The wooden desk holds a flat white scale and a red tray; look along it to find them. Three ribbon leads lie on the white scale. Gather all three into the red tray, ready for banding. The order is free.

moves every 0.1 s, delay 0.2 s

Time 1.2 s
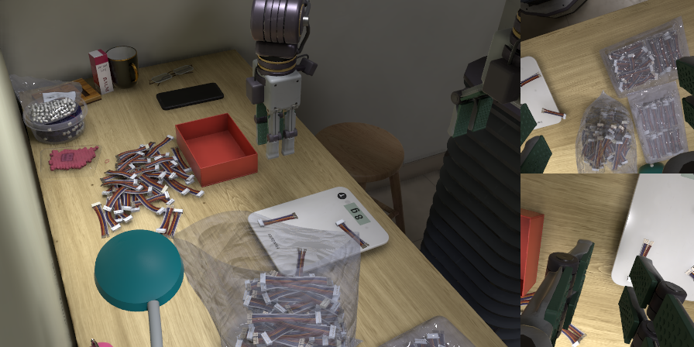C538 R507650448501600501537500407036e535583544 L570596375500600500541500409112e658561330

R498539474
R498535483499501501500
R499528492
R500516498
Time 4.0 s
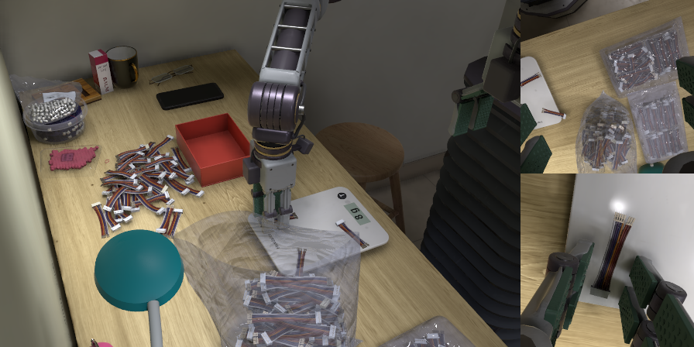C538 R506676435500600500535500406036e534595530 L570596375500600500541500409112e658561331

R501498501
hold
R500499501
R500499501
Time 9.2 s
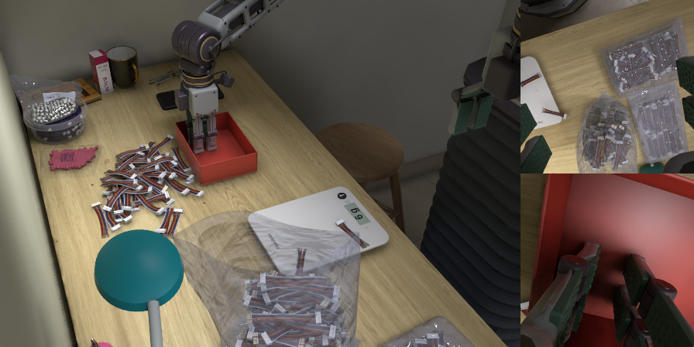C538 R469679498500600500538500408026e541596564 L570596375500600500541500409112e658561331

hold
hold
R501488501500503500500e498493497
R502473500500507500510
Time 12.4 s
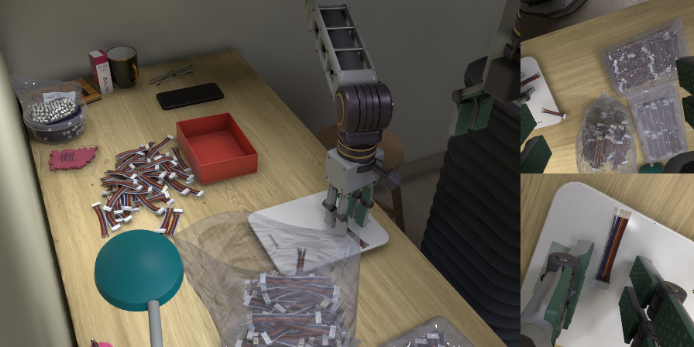C538 R540673431500600500417500444036e534595530 L570596375500600500541500409112e658561331

hold
hold
hold
R502502500
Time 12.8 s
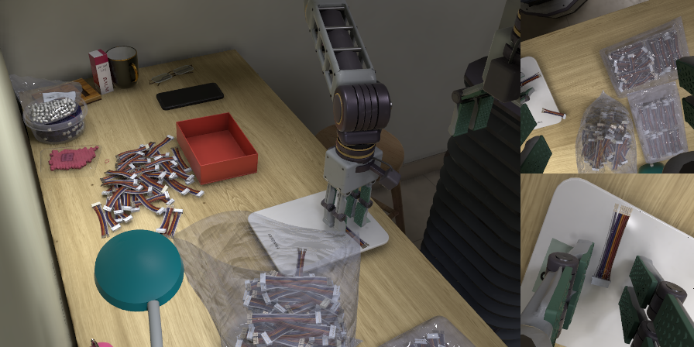C538 R539674432500600500417500444036e534595530 L570596375500600500541500409112e658561331

R504506500500501500500
R503508500
R501508500
hold
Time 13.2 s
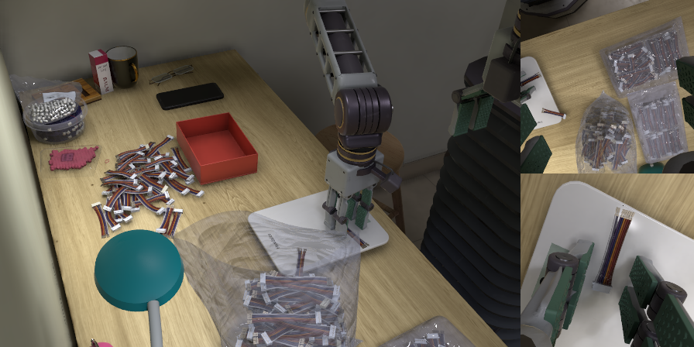C538 R540676431500600500417500445036e534596529 L570596375500600500541500409112e658561331

R501502501
R501502501500500500471
hold
hold
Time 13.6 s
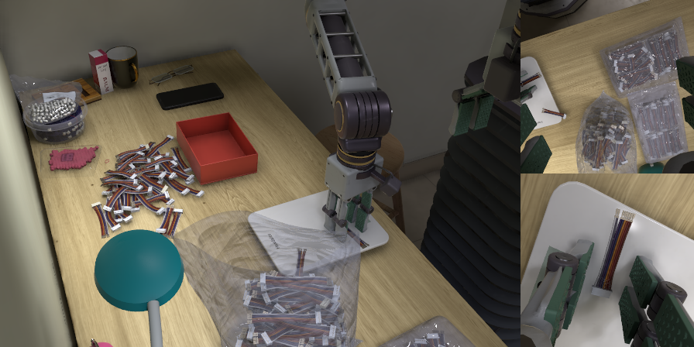C538 R540677431500600500417501445035e535596529 L570596375500600500541500409112e658561331

hold
hold
hold
hold
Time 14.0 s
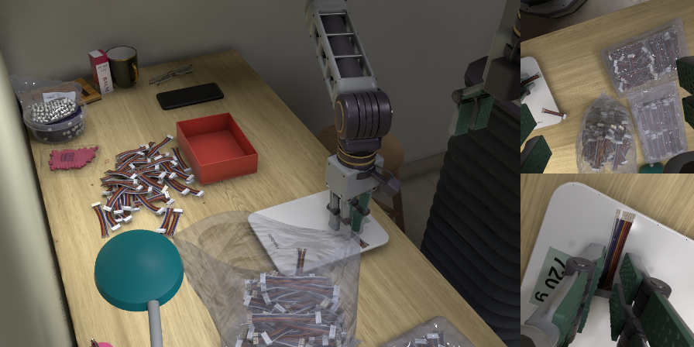C538 R540677431500600501416500445017e535596529 L570596375500600500541500409112e658561331

hold
R500489502499496500500
R498476503499493500500
R491465508500488500500
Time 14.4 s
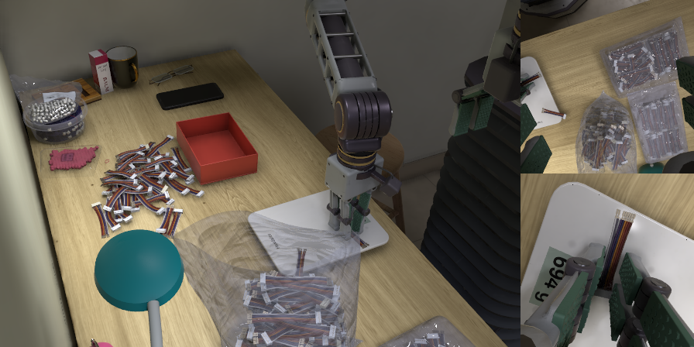C538 R540676431500600500418500443017e534596530 L570596375500600500541500409112e658561331

R484465516501484500500
R475473523500481500500
R467485529500481500500
R464494532500481500500
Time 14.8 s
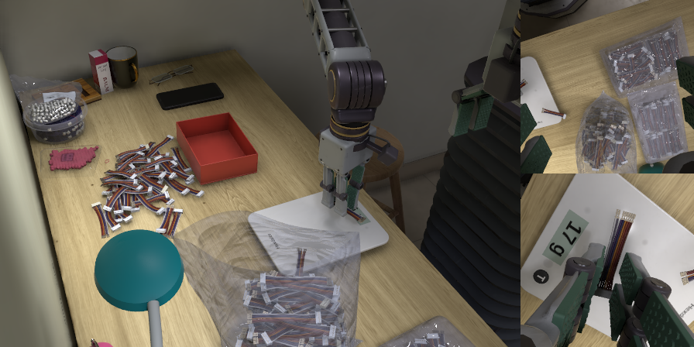C538 R533663437500600500432500427017e534590537 L570596375500600500541500409112e658561331

R464496532500482500500
R464497531501482501500e503494522
R464497531501481501500
R465497531501481500500
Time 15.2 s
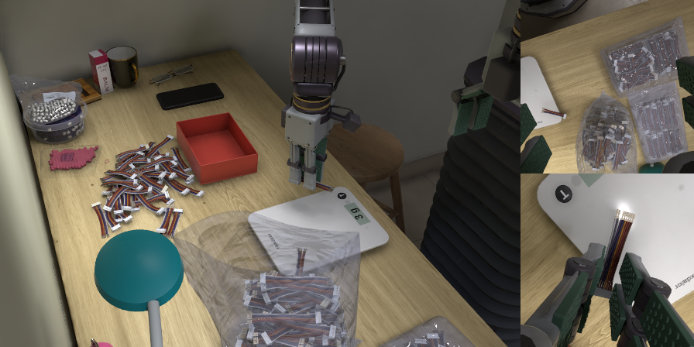C538 R518661450500600500454500411017e536588549 L570596375500600500541500409112e658561331

R464496531500481500500
R464497531500481501500
R464497532500481501500
R465497531500482501500
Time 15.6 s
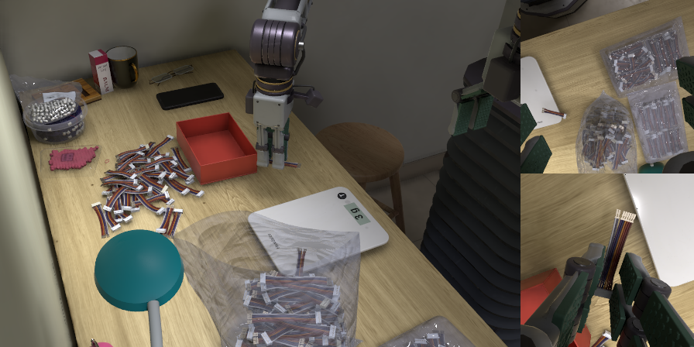C538 R503660463500600500481500402017e538588557 L570596375500600500541500409112e657562331

R465497531501482500500
R465497531501481500500
R465498531500481501500
R466500531500481501500e501498503
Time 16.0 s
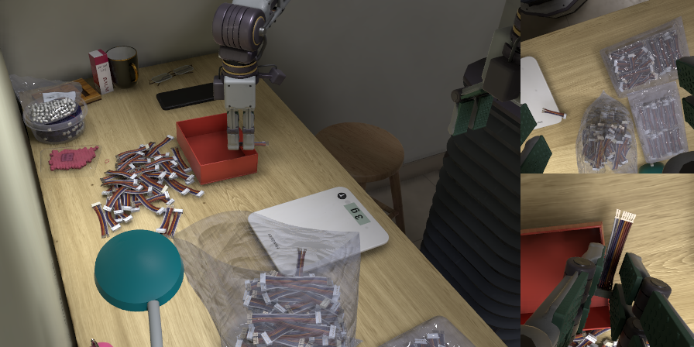C538 R487660477501600500508500400017e540588562 L570596375500600500541500409112e657562331

R467503529500482501500
R476509521500485501500
R486515513501489501500
R495510505501494501500
